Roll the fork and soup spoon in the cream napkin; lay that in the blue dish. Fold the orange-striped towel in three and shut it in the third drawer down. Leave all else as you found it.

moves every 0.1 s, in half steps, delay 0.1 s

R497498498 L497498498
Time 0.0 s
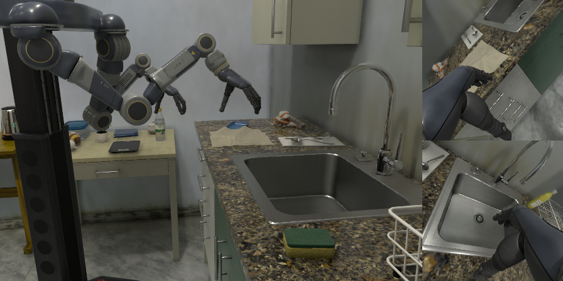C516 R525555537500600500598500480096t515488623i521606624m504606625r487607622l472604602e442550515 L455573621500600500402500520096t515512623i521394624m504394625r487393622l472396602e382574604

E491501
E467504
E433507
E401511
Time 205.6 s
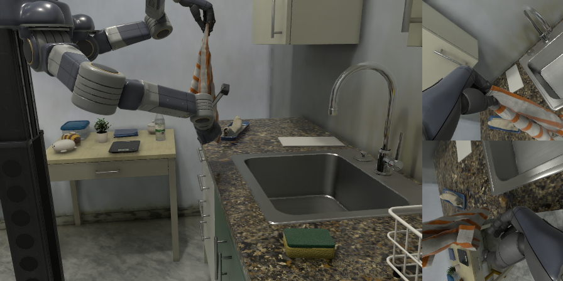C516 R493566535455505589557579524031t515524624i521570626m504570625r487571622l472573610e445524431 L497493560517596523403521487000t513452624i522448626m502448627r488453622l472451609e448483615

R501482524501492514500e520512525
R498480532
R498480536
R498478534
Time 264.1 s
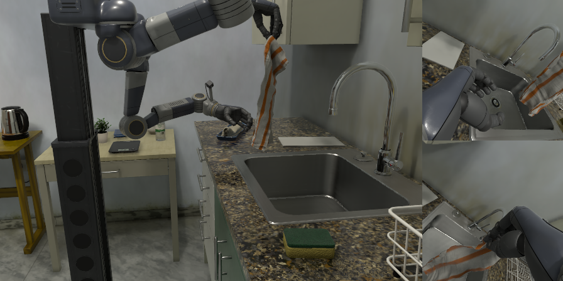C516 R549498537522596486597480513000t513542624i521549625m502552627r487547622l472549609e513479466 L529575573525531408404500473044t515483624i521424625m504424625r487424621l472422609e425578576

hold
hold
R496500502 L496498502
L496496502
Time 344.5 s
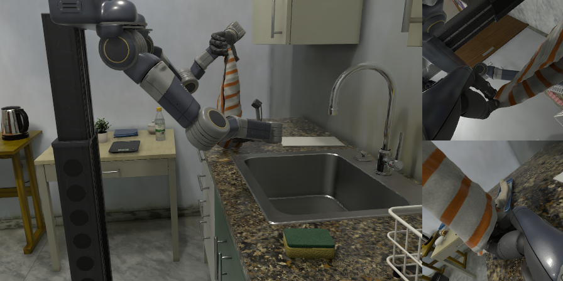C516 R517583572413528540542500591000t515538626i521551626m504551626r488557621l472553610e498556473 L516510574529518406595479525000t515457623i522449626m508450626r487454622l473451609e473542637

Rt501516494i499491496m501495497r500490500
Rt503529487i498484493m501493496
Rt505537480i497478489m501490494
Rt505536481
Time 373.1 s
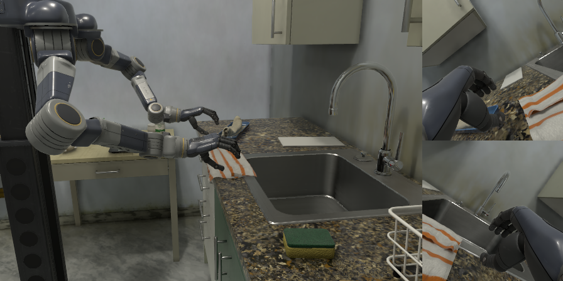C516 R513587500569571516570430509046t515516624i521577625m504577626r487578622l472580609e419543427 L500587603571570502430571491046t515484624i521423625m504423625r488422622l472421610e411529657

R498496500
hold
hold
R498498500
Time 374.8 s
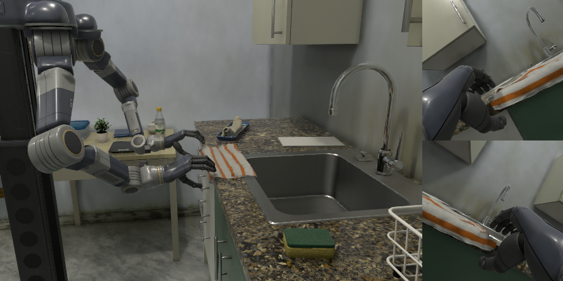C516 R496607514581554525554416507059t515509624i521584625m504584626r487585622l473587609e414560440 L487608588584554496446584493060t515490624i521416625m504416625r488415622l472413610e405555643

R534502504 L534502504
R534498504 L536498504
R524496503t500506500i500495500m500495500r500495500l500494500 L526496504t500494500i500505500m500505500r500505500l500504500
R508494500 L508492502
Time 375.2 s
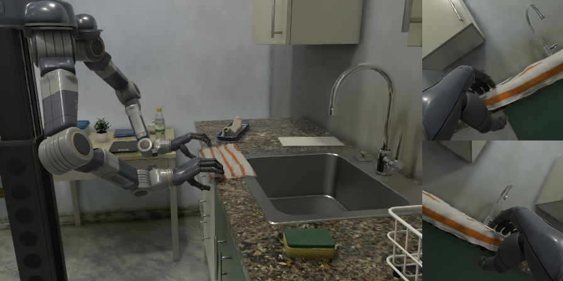C516 R504608515581553525554416506059t515510624i521584625m504584626r487585622l473586609e418561443 L494609589584554497446584493059t515490624i521416625m504416625r488415622l472414610e408555641

R496494498t500505500i500495500m500495500r500495500l500495500 L496490500t500495500i500505500m500505500r500505500
R494492498t500504500i500495500m500494500r500495500l500495500 L492490500t500496500i500505500m500505500r500505500l500503499
R494492500t500504500i500495500r500495500l500495500 L492488500t500501500i500505500m500505500r500505500l500503500
R494494500t500504500i500495500m500494500r500495500l500495500 L494490500i500505500m500505500r500505500l500504500
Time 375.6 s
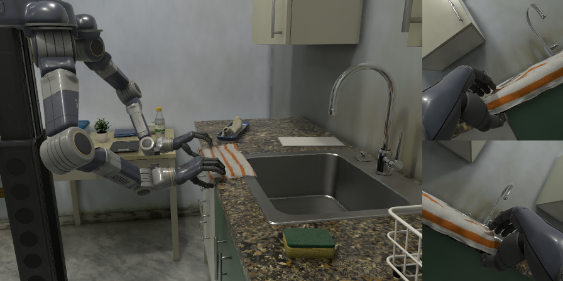C516 R504606515581553525554416506045t515516624i521577625m504576626r487577622l473578609e417560442 L494607589584554497446584493046t515484624i521423625m504423625r488423622l472419609e407554643

R492494500t500504500i500495500m500494500r500495500l500495500 L494492500i500505500m500505500r500506500l500505500
R490492499t500504500i500495500m500494500r500495500l500495500 L490490499i500504500m500505500r500506500
R488490497t500504500i500495500m500494500r500495500l500495500 L488490497i500504500m500505500r500506500l500504500
R488490497t500504500i500495500m500494500r500495500l500495500 L488492497i500504500m500505500r500506500l500505500
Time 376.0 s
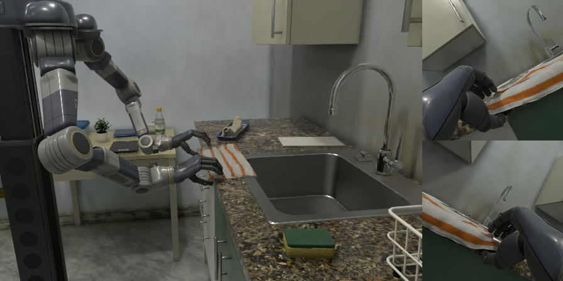C516 R502605515581553525554416506033t515521624i521570625m504569626r487571622l473571609e416560441 L493605589584554497446584493042t515487624i521429625m504430625r488430622l472425609e406553644

R488492499t500504500i500495500m500494500r500495500l500495500 L488492499i500504500m500505500r500506500l500505500
R490494499t500504500i500495500m500494500r500495500l500495500 L490494499i500504500m500505500r500506500l500505500
Rt500504500i500495500m500494500r500494500l500495500 L494496500i500504500m500505500r500506500l500505500
R498496500t500505500i500495500m500494500r500494500l500495500 Li500504500m500505500r500506500l500505500
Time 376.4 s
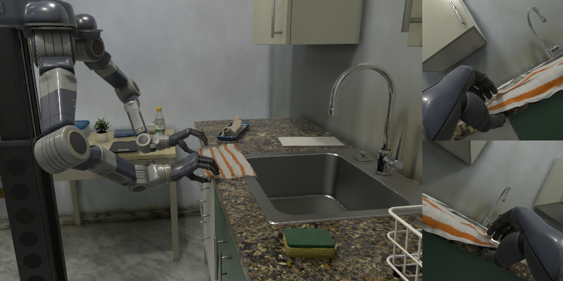C516 R500604514581553525554416506022t515526624i521564625m504561626r487565622l473565609e416559440 L491604589584554497446584493037t515487624i521434625m504436625r488438622l472431609e406553645

Rt500505500i500495500m500494500r500494500l500495500 L500498500i500504500m500505500r500506500l501506500
R500498500t499505500i500495500m500494500r500494500l500495500 Li500504500m500505500r500506500l501506500
R500500500t499505500i500494500m500494499r500494500l500495500 Li500504500m500505500r500506500l500506500
Rt500505500i500494500m500494499r500494500l500495500 L500500500i500505500m500505500r500506499l500505500
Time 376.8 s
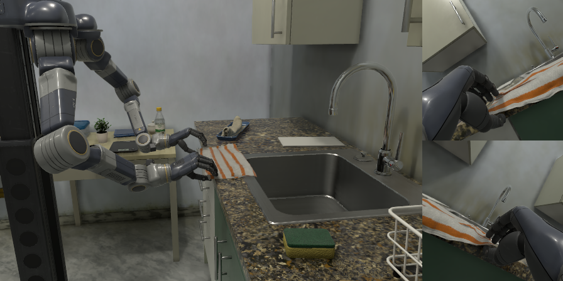C516 R501603514581553525554416506009t515532624i521558626m504554626r487557622l472559609e416559440 L491604589584554497446584493031t515487624i521439625m504442626r488445622l473438609e406553645

R500500500t500505500i500494500m500494500r500494500l500495500 Li500505500m500506500r500506499l500505500
Rt500505500i500494499r500494500l500495500 Li500505500m500506500r500505500l500506500
R498500500t500506500i500494499r500495499l500495500 Li500505500m500506500r500503500l500506500
R496500500t500507500i500495499l500496500 Li500505500m500505500l500506500
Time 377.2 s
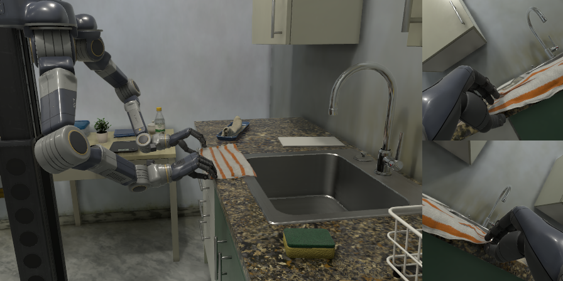C516 R501603514581553525554416506000t515536625i521550625m504549626r487549622l472552609e416559440 L491604589584554497446584493025t515487624i521445625m504450626r487452622l472445609e406553644

Rt500508499 L496500500i500505499l500505500
R498502500i499498499 Li500506499
Rt502519493i498491496m501493496 Lt500486499i500503499m500502498
Rt504531486i498485493m501490494 Lt502473495i499508496m501506496
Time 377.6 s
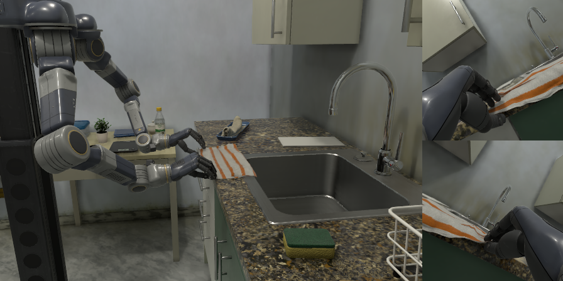C516 R501604514581553525553416506000t514537626i521549625m504550627r487547621l472549609e416559440 L491604589584554497446584493019t515486624i521451625m504453626r488453622l472451610e406553644

Rt506539480i498481491m501487493 L498500498t503462490i498515493m501508495
Lt503468488i498513493m501508496
Lt503471489i498514492
Rt507535482 Lt503472489
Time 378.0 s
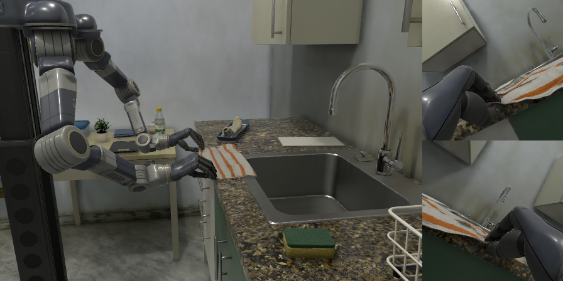C516 R500604514581553525554416506000t512541624i521547625m506551627r487547621l472549609e416559440 L491604588584554497446584493000t515467622i521454624m504457623r488453621l472451609e406553644

R498498500
hold
Lt503474488i497518491
hold
hold
R500500500 Lt503473488
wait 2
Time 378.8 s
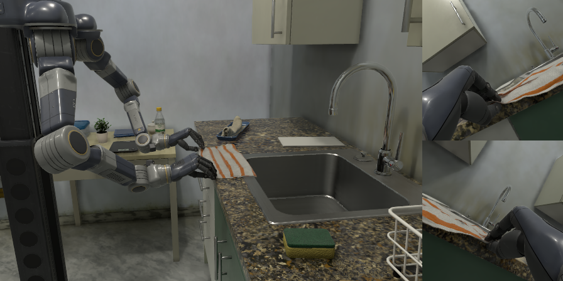C516 R501604514581553525554416506000t511541624i521547624m506552628r487547621l472549609e416559440 L491604588584554497446584493000t516465623i521453624m504457624r488453621l472451610e406553644

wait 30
R490492497498502504500 L494494502500500504500
R482484495497502510500 L486488501500500508500
R476484495497500512500 L482488501499500510500
R472490496499500512500 L480492499499500512500
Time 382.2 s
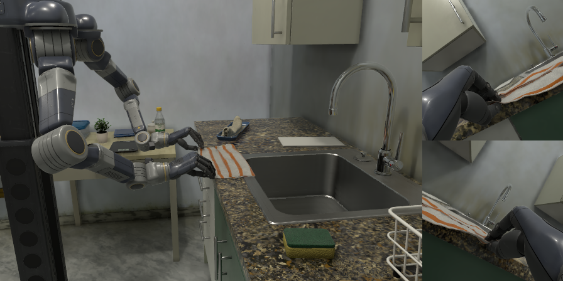C516 R498602514578558523558419507000t511542624i521547624m506552628r487547621l472549609e414557437 L489602588582557497443582493000t516465623i521453624m504457624r488453621l472451609e404551647

R470496496499500512500e481490485 L478494497499500512500
R472496496499500510500e481492487 L480496499499500510500
R482498499 L488498499
hold
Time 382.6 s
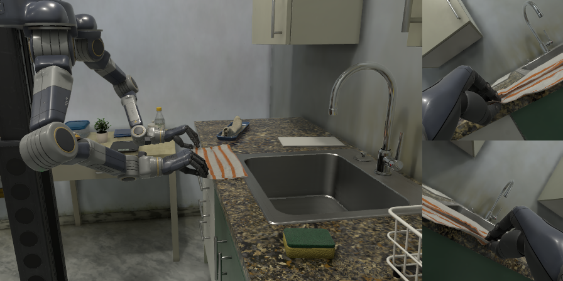C516 R492601513574564523564423508000t511542624i521547625m506552628r487547621l472549609e410555434 L485602588577563496436577492000t516465623i521453625m504457624r488453621l472451609e403549649

hold
hold
hold
hold
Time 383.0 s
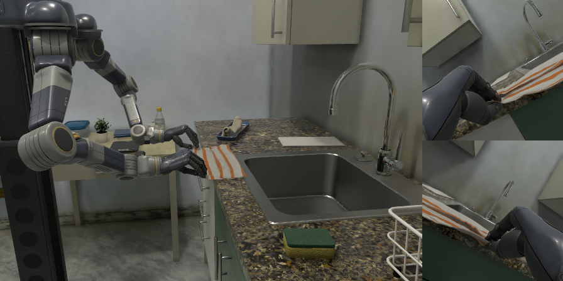C516 R492602513574564523564423508000t511542624i521547625m506552628r487547621l472549609e410555434 L485602588577564496436577493000t516465623i521453625m504457624r488453621l472451609e403549649

R510486499497500516500 L508486504497500516500
R520474499496500532500 L518472505494500532500
R524468501496500536500 L522468505494500536500
R524470501496498536500 L520472503496500536500
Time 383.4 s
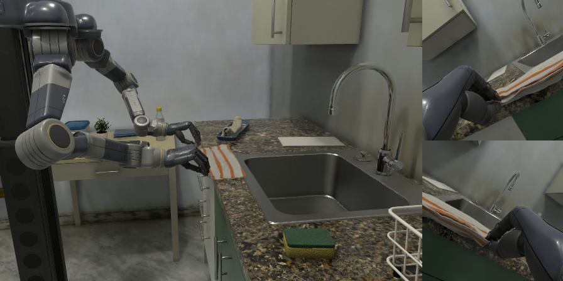C516 R496598513561577521577437509000t511542624i521547625m506552628r487547621l472549609e411552432 L488598589564576494423564490000t516465623i521453625m504457624r488453621l472451609e403542653

R528476504496498536500 L524476503496500536500e539446516
R530482504494500536500 L526480504496500538500e553434511
R534486504494502538500 L530484504496500538500e558430506
R536488504494500538500 L530488504496500536500e564424496
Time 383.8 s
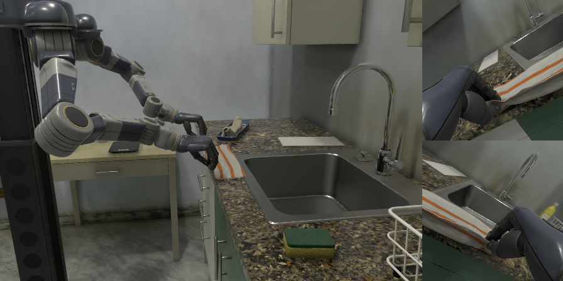C516 R502594513537591518591460512000t511542624i521547625m506552628r487547621l472549609e428541430 L493594590541591491409540489000t516465623i521453625m504457624r488453621l472451609e413529656

R536492504494500538500 L530492504496498536500
R536494504494502536500 L530494504498498538500
R534496506496502536500 L530498504498500538500
R534500504496502538500 L530500504496500538500
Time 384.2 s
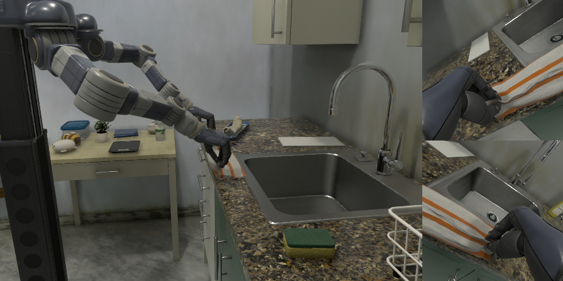C516 R510593515511598514598487513000t511542624i521547625m507552628r487547621l472549609e447522435 L500593590514598490402513488000t515465623i521453625m504457624r488453621l472451609e428511652

R534506504494500538500 L530504504496498538500
R536508504494500536500 L532508504496498536500
R534512504494502536500e528478534 L532512504498498536500e541484456
R534514506494502536500e540488561 L530514504498500536500e532516462
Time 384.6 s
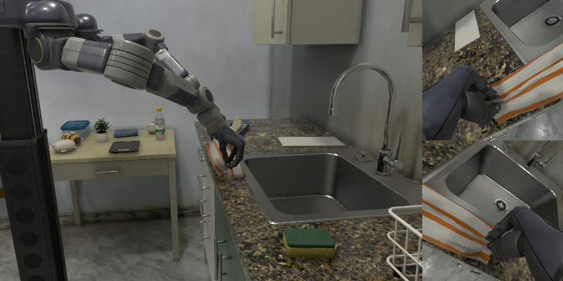C516 R517595515484598509598514513000t511543624i521547625m507552629r487547621l472549609e458512445 L507595591487598487402486487000t515464623i521453625m504457624r488453621l472451609e439500642

R532518506494500538500e542500569 L528516504496500538500e534534464
R532514506494500534500e532516566 L526514504496500536500e533540460
R516508505499500522500 L512510499497502522500e522532471
Le507512488
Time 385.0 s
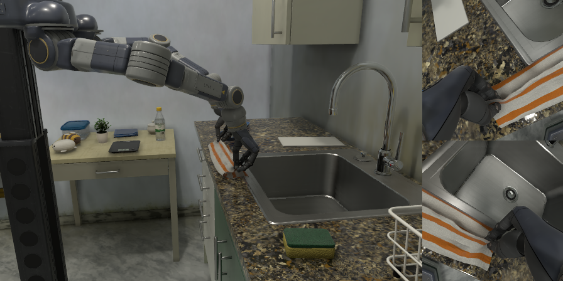C516 R523598517461592506592538512000t511543624i521547625m507553629r487547621l472549609e465514457 L512598592464592484408463488000t515464623i521453625m504457624r488453621l472451609e445506635

R494498498
L494496502
hold
hold
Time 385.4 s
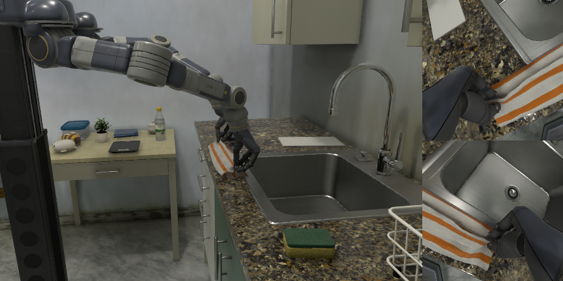C516 R522598516461592506592538512000t511543624i521547625m507553629r487547621l472549609e465513458 L511598592465592485408463488000t515464623i521453625m504457624r488453621l472451609e444506635

L502500500
hold
L498498500
hold
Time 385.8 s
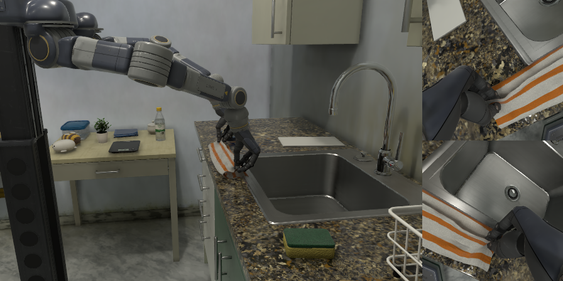C516 R523598517461592506592538512000t511543624i521547625m507553629r487547621l472549609e465513458 L511598592465592485408463488000t515464623i521453625m504456624r488453621l472451609e444506635

hold
hold
R504500500498500504500 L506498500500500504500
R508500500498500508500 L514498501500500508500
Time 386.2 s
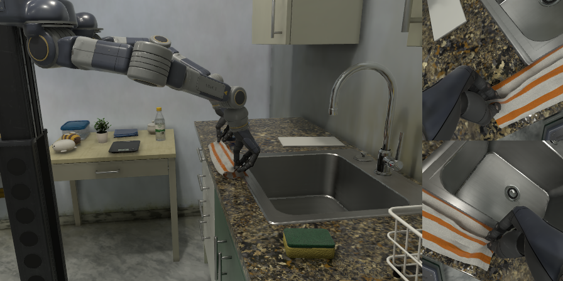C516 R523598516461592506591539512000t511543624i521547625m507553629r487547621l472549609e465513458 L512598592464592485408462488000t515464623i521453625m504456624r488453621l472451609e445507634

R510500503498500508500 L516500503499500510500
R508500500498500508500t508532483 L514500503499500510500t503474489
R502496502t507522490i499491496m498491494r500505501l499504501 Lt502482493i498509495m501499498r500495501l499495500
R498494500t505501498i500507500m498504497r500514501l499511501 L500494500t501496499i500494500m500486502r499487501l498486501
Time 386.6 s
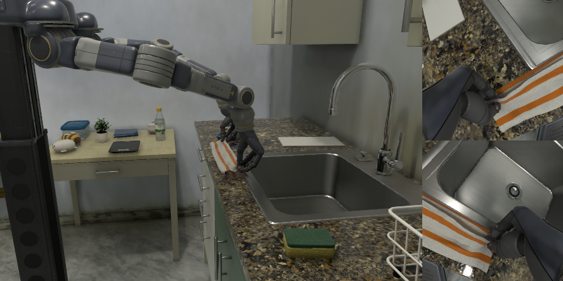C516 R525598517455589504589544511000t511543624i521548625m506553629r487548621l472550610e467514463 L515598592458589484411456489000t515464622i521452625m504455624r487452622l472450609e447510630

R496492500t504486501i500515502m498507496r500516500l500517500 L496494500t500508502i500485501m500482502r500484500l500480501
Rt505483501i500519500m500512497r501510500l500514500 L496494500t500512502i501483500m500486500r501489499l501486500
R498496500t504483501i500515499m500511499r500508500l501506499 L496494500t500511502i500486500m500489500r501492499
R498496500t501493500i500506499m500506500l501504499 Lt500504501i500494500m500494500l501498499
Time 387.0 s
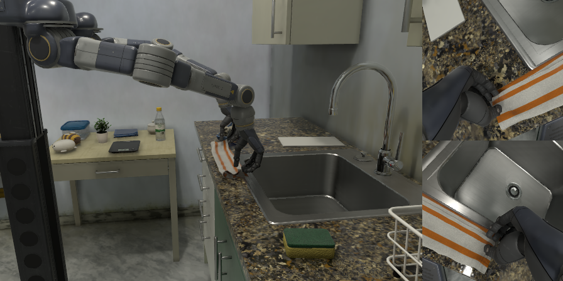C516 R525597517456590504589544511022t515528624i521566625m504565625r488564622l472566610e467514462 L515597592458589484411456489022t515472624i521434625m504437625r488436621l472432610e447509630

R498494500t500499500 L498496500i500499500
R498494500i500499501 L498494500
R496494500
R496494498i500499500 L498494502
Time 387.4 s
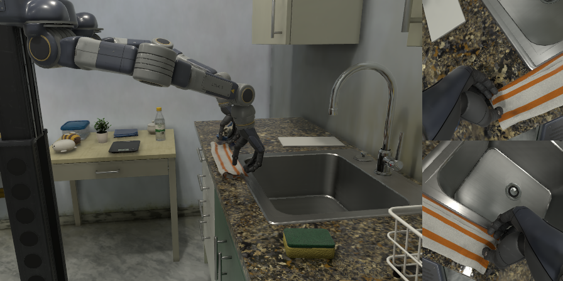C516 R525596517456590504589544511025t515527624i521567626m504567625r487567622l472569609e467513462 L515596592458589484411456488025t515473625i521433625m504433625r488434621l472431609e447509631

R501496482 L497494516
R508496466 L498494532
R509496458 L500496538
R508492460t500496500i500505500m500504500r500504500l500505500 L498494538t500504500i500497500m500496500r500496500l500496500
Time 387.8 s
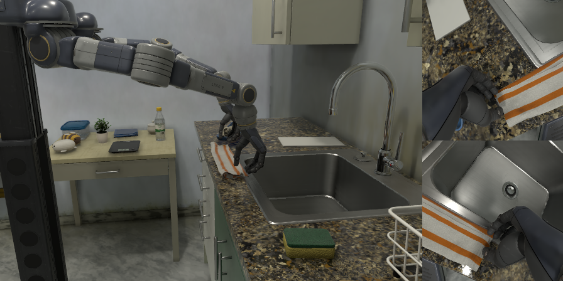C516 R526596511456590504589544511024t515527624i521566625m504567625r487567622l472569609e465514459 L515596598458589484411456488025t515473625i521433625m504433625r488434621l472431609e446509633

R506484464500500494500e493488480 L496484532502500494500i500496500r500495500e487488517
R504474470499500486500l500503500 L496474528505500486500e487472523
R499460482497498476500i500501500 L495460516507502476500e480458531
R494452494498498470500 L492454504508502472500e476450529
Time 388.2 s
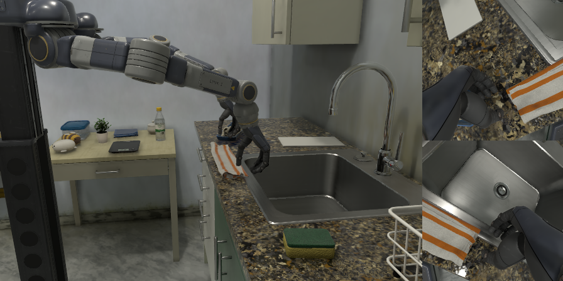C516 R528591504465594503593535512032t515523624i521571625m504570625r487571622l472573609e463509452 L516591604467594487407465488032t515477625i521429625m504430625r488429621l472427609e441503639

R492466500501498480500 L492468498505502480500
R494490502500500494500
L500498500
R502502500500500500500
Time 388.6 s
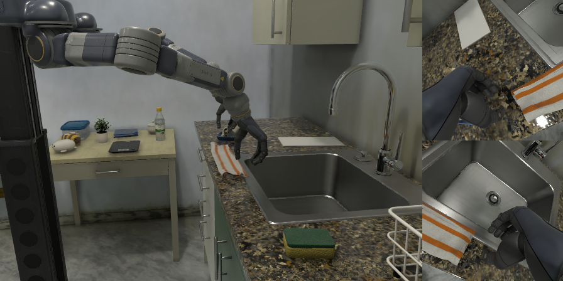C516 R528587505474596503596526512032t515523624i521571625m504570625r487571622l472573609e461505449 L515587604475596490404474488033t515477625i521429625m504430625r488429621l472427609e439498641

R498500500 L498500500
hold
hold
hold
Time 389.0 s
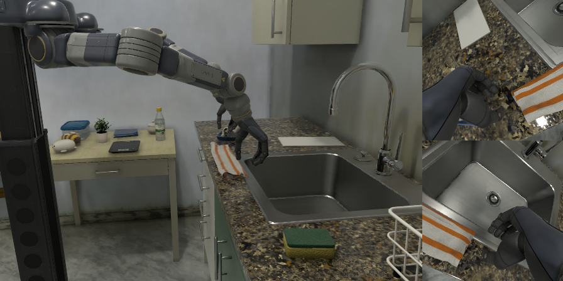C516 R528587505474596503596526512032t515523624i521571625m504570625r487571622l472573609e461505448 L515587604475596490404474488033t515477625i521429625m504430625r488429621l472427609e439498642

R498498500 L496498500
R498498500
R496498500 L496498500
hold
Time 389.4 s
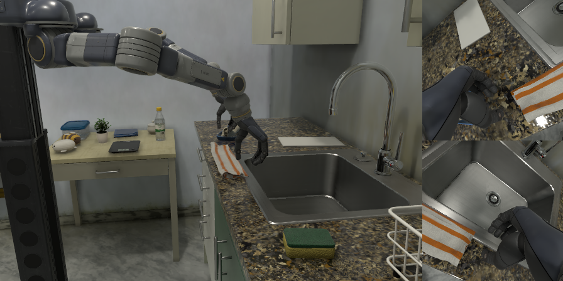C516 R528587505474596503596526512032t515523624i521571625m504570625r487571622l472573609e461505448 L515587604475596490404474488033t515477625i521429625m504430625r488429621l472427609e439498642

hold
hold
R453498511500500492500 L504492492502500492500t500505500i500495500m500495500r500496500l500495500
R406496522503500482500 L511484485505500486500
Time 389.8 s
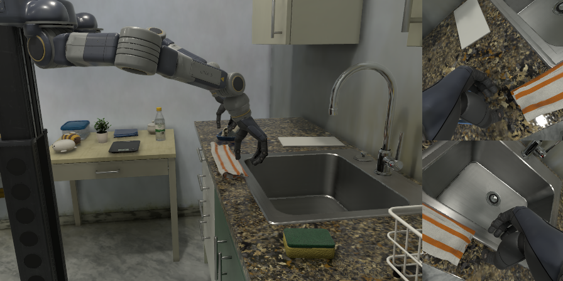C516 R524587505476597503596524512032t515523624i521571625m504571625r487571622l472573609e459504446 L516586603477597490404476487035t515478625i521428625m504428625r488428621l472426609e439497642

R386496525505500478500e469474458 L511478481507500482500
R386496525505500480500 L511476481507500482500i500499500
R386498527505500482500 L515480483507500482500
R390500527505500482500 L517482483507500484500
